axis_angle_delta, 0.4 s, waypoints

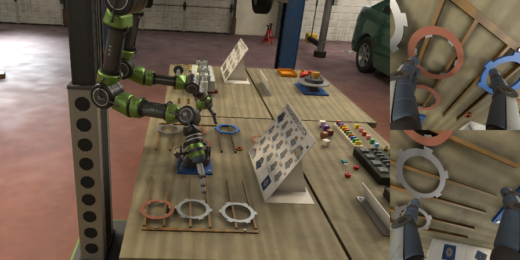R 345 -379 902, 0 0 -100, -42 91 0, 126, tips 0 -78 144, 12 88 140, -12 104 128. L 400 240 871, 1 0 -100, 90 44 1, 126, tips 0 75 145, 12 -74 147, -12 -74 146. Base. Camera 293 -1649 1650, 3 92 -40, 100 -1 5

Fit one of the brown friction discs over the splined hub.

right position: -0.3 -4.1 -1.0; rotation: -0.10 0.04 -0.99 4.4; thumb: 0.0 0.0 0.0; index: 0.0 0.0 -0.1; middle: 0.0 0.0 0.0
left position: 0.7 0.2 -0.4; rotation: 0.02 -0.04 -1.00 12.1; thumb: 0.0 0.0 0.0; index: 0.0 0.0 0.0; middle: 0.0 0.0 0.0
base: 0.0 0.0 0.0
